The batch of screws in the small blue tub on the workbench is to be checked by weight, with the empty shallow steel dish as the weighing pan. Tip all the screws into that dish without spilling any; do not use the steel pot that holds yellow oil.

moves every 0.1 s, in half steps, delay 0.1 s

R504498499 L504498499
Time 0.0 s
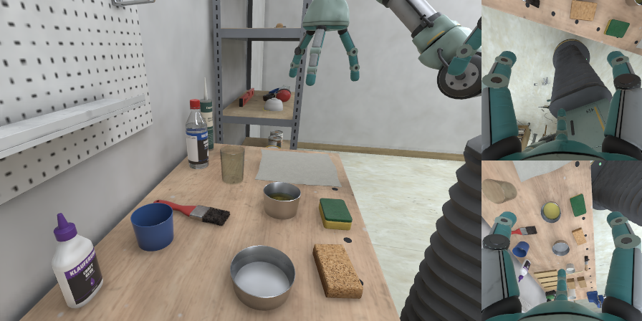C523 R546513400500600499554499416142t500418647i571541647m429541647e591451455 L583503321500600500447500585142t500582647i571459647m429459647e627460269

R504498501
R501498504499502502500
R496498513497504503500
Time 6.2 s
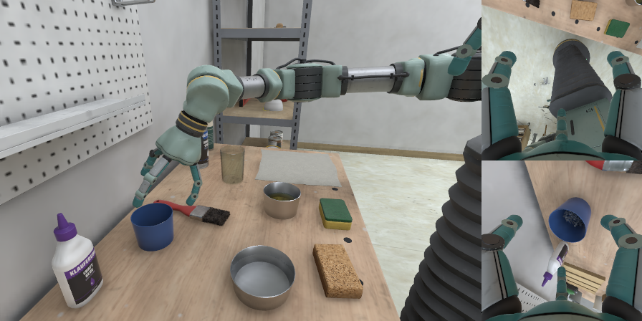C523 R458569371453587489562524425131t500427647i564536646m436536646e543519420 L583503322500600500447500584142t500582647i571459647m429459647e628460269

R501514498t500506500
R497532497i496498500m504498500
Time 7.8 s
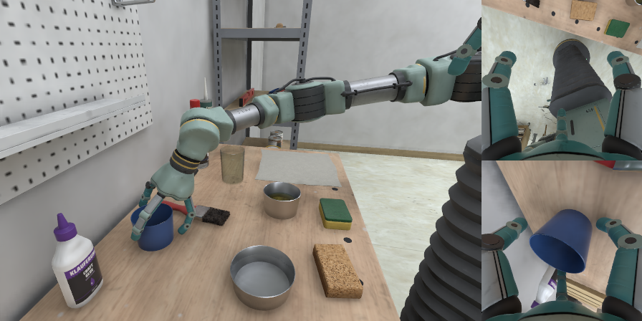C523 R453589370453588490562524425116t500434647i557533646m443533646e543529411 L583503321500600500447500584142t500582647i571459647m429459647e628460269

Ri495497500m505497500
Ri495497500m505497500
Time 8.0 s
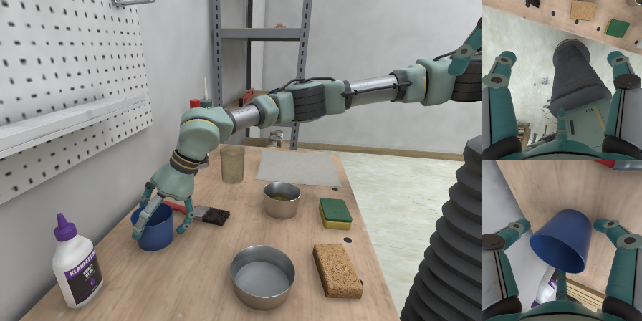C523 R453589370453588490562524425107t500439647i553531646m447531646e543529411 L583503321500600500447500584142t500582647i571459647m429459647e628460269

Ri495497500m505497500
Rt500502500i495497500m505497500
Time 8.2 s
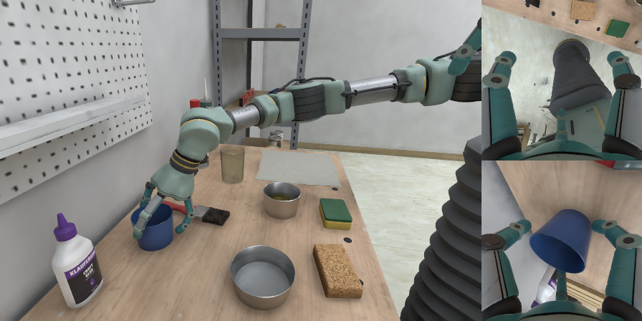C523 R453589370453588490562524425101t500440647i550528646m450528646e543529411 L583503321500600500447500584142t500582647i571459647m429459647e628460269

Rt500503500i495497500m505497500
Rt500504500i495498500m505498500
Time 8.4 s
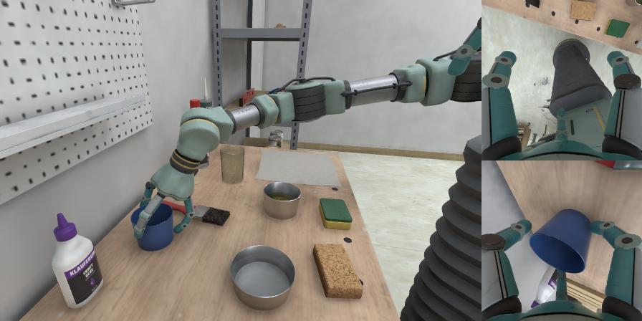C523 R453589370453588490562524425096t500442647i548527646m452527646e543529411 L583503321500600500447500584142t500582647i571459647m429459647e628460269

Rt500504500i499500500m501500500
Rt500504500
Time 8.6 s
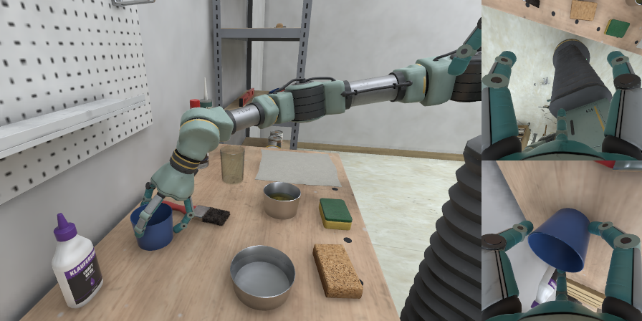C523 R453589370453588490561524425092t500445646i546527646m454527646e543529411 L583503321500600500447500584142t500582647i571459647m429459647e628460269

Rt500504500
Rt500499500i499500500m501500500
Rt500506500i489494500m511494500
Rt500515499i479488497m521488497
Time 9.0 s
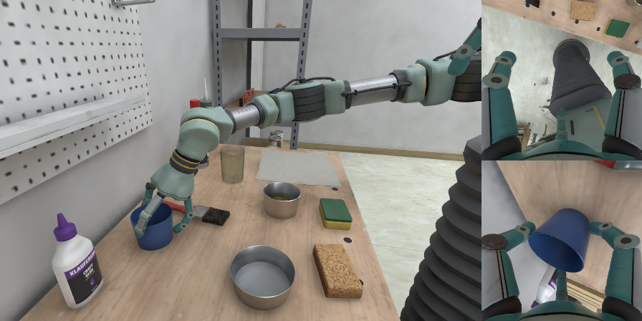C523 R453589370453588490561524425091t500446646i546527646m454527646e543529411 L583503322500600500447500584142t500582647i571459647m429459647e628460269

Rt500521497i473484494m527484494
Rm527484494
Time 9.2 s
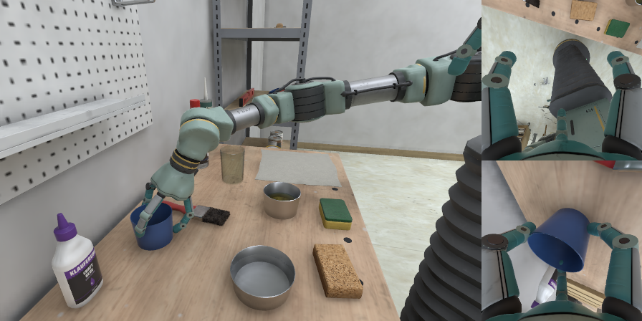C523 R453589370453588490562524425086t500449646i544525647m456526647e543529411 L583503321500600500447500584142t500582647i571459647m429459647e628460269

Ri474485494
hold
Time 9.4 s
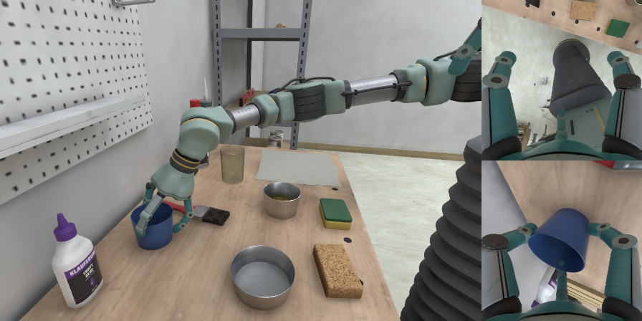C523 R453589370453588490562524425085t500450646i543526646m457526646e543529411 L583503321500600500447500584142t500582647i571459647m429459647e628460269

Rt500516498
hold
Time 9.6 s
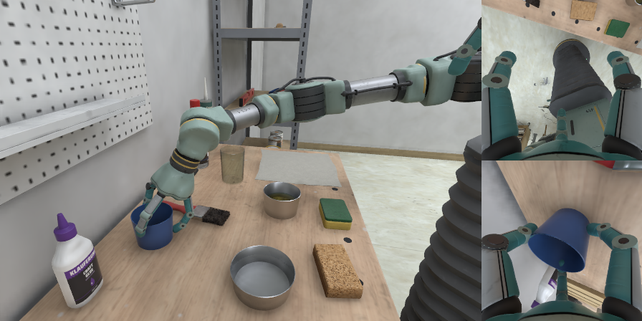C523 R453589370453588490562524425084t500450646i543526646m457526646e543529411 L583503321500600500447500584142t500582647i571459647m429459647e628460269

hold
hold
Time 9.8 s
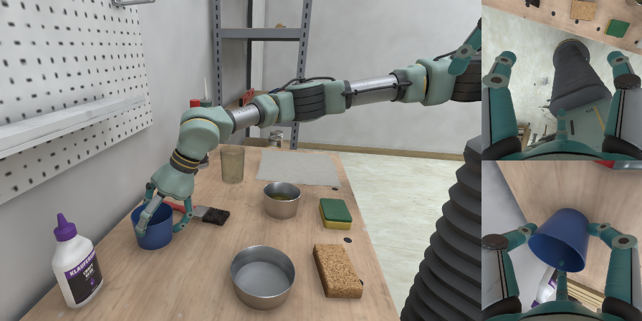C523 R453589370453588489562524425084t500450646i543526646m457526647e543529410 L583503321500600500447500584142t500582647i571459647m429459647e628460269

hold
hold
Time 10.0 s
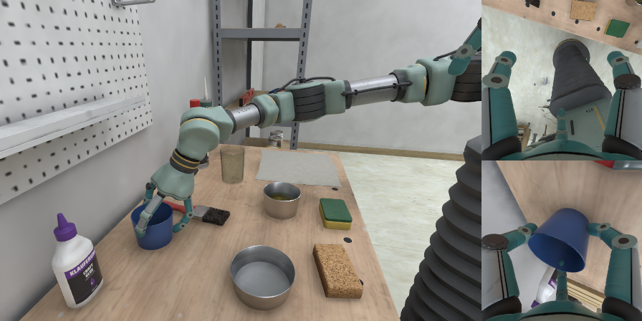C523 R453589370453588489562524425084t500450646i543526647m457526647e543529410 L583503321500600500447500584142t500582647i571459647m429459647e628460269

hold
hold
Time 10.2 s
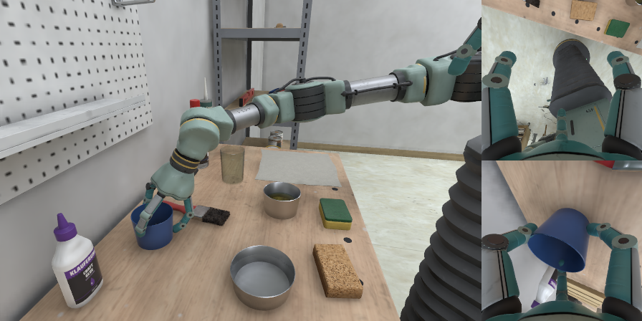C523 R453589370453588489562524425084t500450646i543526647m457526647e543529411 L583503321500600500447500584142t500582647i571459647m429459647e628460269

R507474498500502500500
R515450492499504498500
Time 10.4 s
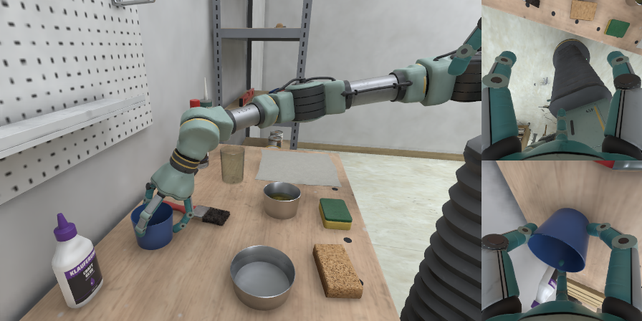C523 R453589370453588489562524425084t500450646i543525647m457526647e543529411 L583503321500600500447500584142t500582647i571459647m429459647e628460269

R528426481495512490500
R545418469491520481500
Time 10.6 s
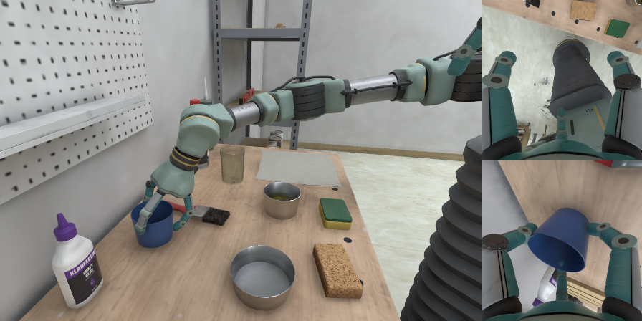C523 R454585369454588490561523424084t500450646i543525647m457526647e543525412 L583503321500600500447500584142t500582647i571459647m429459647e628460269

R558422459487526475500i473486493
R567432451484530470500
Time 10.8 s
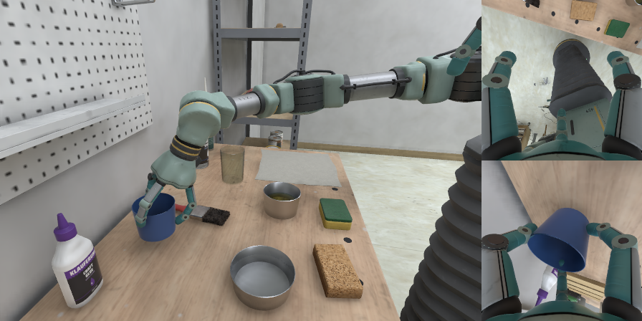C523 R458578367459591490557517419084t500450646i543525647m457526647e542521412 L583503322500600500447500584142t500582647i571459647m429459647e628460269

R572448448484530470500
R575458445484530468500
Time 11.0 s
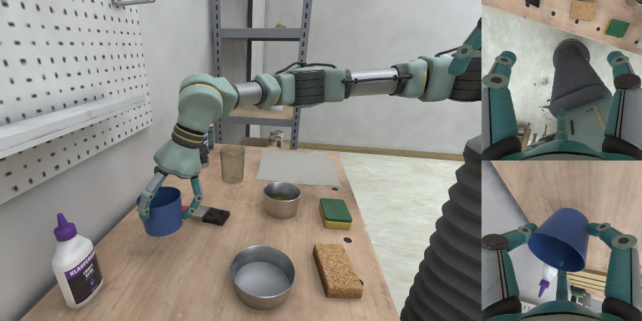C523 R462574363464593489552510415084t500450646i543525646m457526647e542519411 L583503321500600500447500584142t500582647i571459647m429459647e628460269

R579466444482530468500
R582472443482530468500
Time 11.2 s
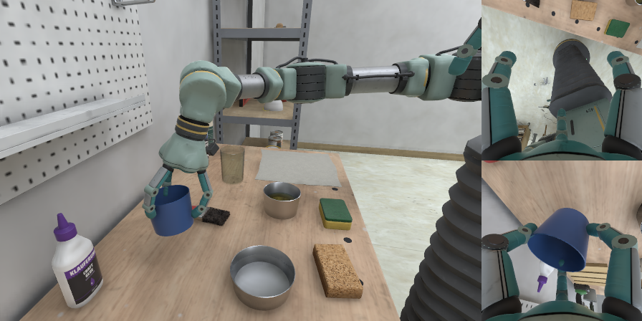C523 R469570359471595488545502411084t500450646i543525646m457526647e542517410 L583503321500600500447500584142t500582647i571459647m429459647e628460269

R582478443482530470500
R582482443482530470500
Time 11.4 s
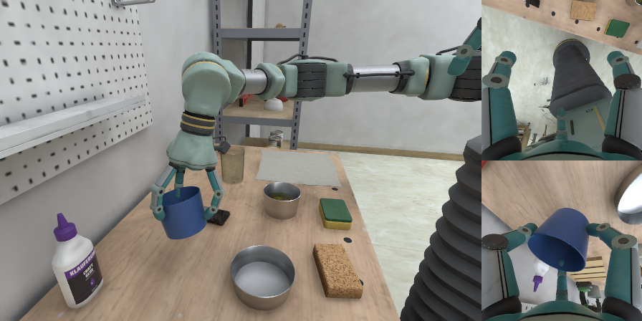C523 R475568354480597485536493407084t500450646i543525646m457526647e542516410 L583503321500600500447500584142t500582647i571459647m429459647e628460269

R579486444482530470500
R578492448482530468500
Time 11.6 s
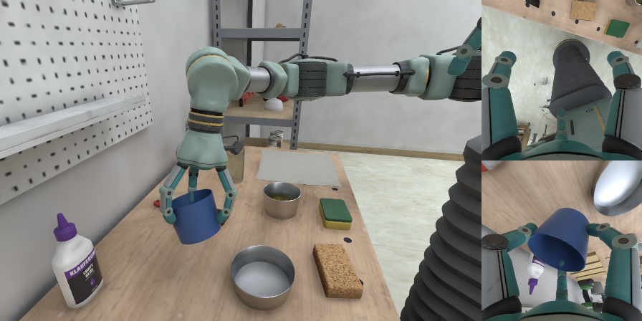C523 R482567349487597481526485405084t500450646i542525646m457526647e541516409 L583503321500600500447500584142t500582647i571459647m429459647e628460269

R573496451482528470500
R570500454482528468500
